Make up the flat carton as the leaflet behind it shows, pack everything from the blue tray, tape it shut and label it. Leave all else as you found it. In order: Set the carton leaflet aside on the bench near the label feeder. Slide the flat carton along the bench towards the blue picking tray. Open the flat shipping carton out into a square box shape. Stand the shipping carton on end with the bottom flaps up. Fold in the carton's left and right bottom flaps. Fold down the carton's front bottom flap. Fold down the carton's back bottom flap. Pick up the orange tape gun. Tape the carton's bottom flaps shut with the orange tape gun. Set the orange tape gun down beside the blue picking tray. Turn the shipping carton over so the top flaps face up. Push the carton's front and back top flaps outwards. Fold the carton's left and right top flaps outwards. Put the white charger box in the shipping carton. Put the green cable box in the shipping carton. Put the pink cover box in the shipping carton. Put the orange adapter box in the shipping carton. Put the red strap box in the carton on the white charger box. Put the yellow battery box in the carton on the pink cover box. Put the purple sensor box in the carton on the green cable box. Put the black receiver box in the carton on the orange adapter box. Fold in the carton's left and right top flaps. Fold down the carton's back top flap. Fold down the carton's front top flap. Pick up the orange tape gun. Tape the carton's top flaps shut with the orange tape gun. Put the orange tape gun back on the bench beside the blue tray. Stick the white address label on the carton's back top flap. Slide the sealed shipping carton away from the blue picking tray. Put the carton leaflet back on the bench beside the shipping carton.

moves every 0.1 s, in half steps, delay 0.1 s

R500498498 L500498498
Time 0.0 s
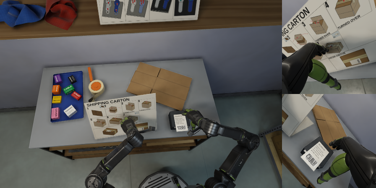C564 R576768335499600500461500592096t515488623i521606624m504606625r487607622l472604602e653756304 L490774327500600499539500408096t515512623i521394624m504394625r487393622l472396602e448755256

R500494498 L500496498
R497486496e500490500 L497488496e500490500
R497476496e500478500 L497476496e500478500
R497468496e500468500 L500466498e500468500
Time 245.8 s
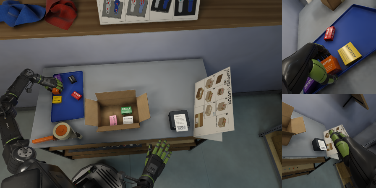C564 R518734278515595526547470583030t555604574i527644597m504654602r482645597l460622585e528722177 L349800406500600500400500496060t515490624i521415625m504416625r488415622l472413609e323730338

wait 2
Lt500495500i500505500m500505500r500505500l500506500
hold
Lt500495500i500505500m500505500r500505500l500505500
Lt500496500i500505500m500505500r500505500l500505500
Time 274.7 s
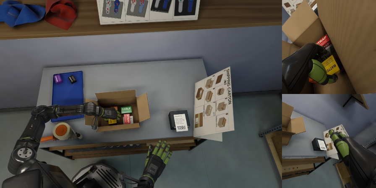C564 R519734278515595527547470583030t555604574i527644597m504654602r482645597l460622585e528722177 L457797348500600500400500490053t514491624i521423625m504424626r488425622l473409608e358757344

Lt500514500i500482500m500480500r500483501l499489495
Lt501508500r500483500l499493497
Ll500499499
Lm500499500l500504502
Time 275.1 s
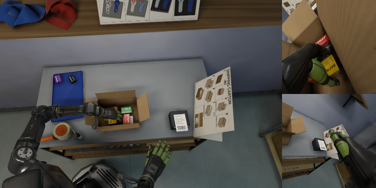C564 R519734278515595527547470583030t555604574i527644597m504654602r482645597l460622585e528722177 L457798348500600500400500490084t515504624i521405626m504404626r487406622l472399604e358757344

hold
Ll500502501
L498496500
L498468498
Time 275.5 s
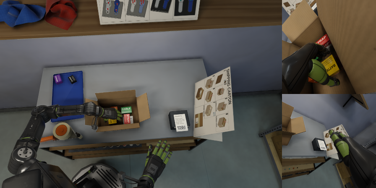C564 R519734278515595527547470583030t555604574i527644597m504654602r482645597l460622585e528722177 L457797348500600500400500490083t515503624i521404625m504404626r487404622l472403606e358757344

L500430500
L503400506
L503388510
L496386515500498500500
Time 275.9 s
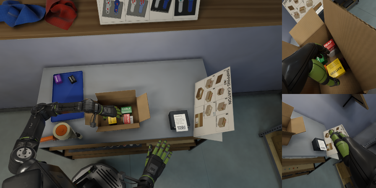C564 R519734278515595527547470583030t555604574i527644597m504654602r482645597l460622585e528722177 L458781349500600500400500490083t515503624i521404625m504404626r487404622l472403606e361750348

L486392518500494500500
L455412523500482500500
L421436525500470500500
L395456527500464500500
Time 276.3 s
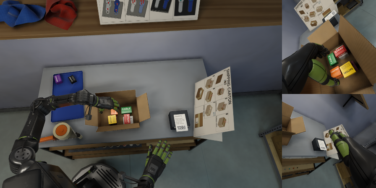C564 R519734278515595527547470583030t555604574i527644597m504654602r482645597l460622585e528722177 L449759354500600501403500477083t515503624i521404625m504404626r487404622l472403606e356741350

L383466529500460500500
L381472533498456500500e389450469
L384478539498456500500
L387484544500454500500
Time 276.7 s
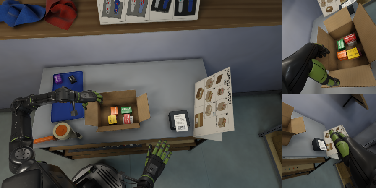C564 R518734278515595527547469583030t555604574i527644597m504654602r482645597l460622585e528722177 L424753362500600500415500448083t515503624i521404625m504404626r487404622l472403606e331730343

L390490548500454502500
L391496554500452502500
L393502560500452500500
L396508565500452500500
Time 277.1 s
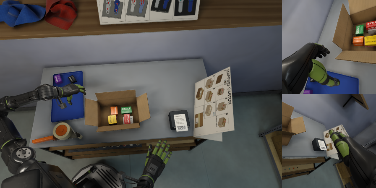C564 R518734278515595527547470583030t555604574i527644597m504654602r482645597l460622585e528722177 L400753374500600500439500421083t515503624i521404625m504404626r487404622l472403606e313714330

L401512571500452500500
L405520574500452500500e484472474
L410526577500452500500e492494489
L415532583500452502500e503508506
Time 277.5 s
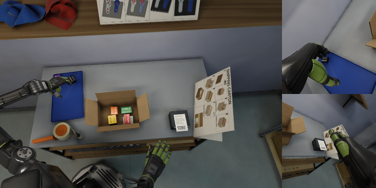C564 R518734278515595527547470583030t555604574i527644597m504654602r482645597l460622585e528722177 L381756388500600500467500406083t515503624i521404625m504404626r487404622l472403606e308707323

L421538586500454502500
L430546587500456502500
L436548588502456502500
L442552591502456502500
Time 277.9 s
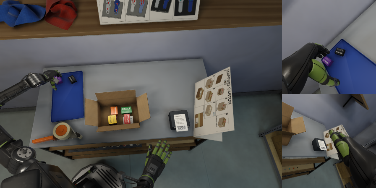C564 R518734278515595526547470583030t555604574i527644597m504654602r482645597l460622585e528722177 L364765407500600499501499400083t515503624i521404625m504404626r487404622l472403606e312713329

L447556594502458500500
L449558594502458500500
L452556592502460500500
L470540559500474502500
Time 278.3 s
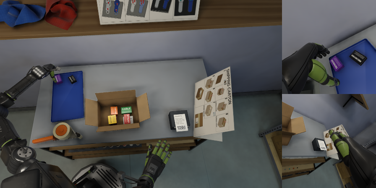C564 R518734278515595526547470583030t555604574i527644597m504654602r482645597l460622585e528722177 L352778428501600500533500406083t515503624i521404625m504404626r487404622l472403606e323728339

L493514519500490502500
L502498500
hold
L501500496t500499500i500501500m500501500r500501500l500501500
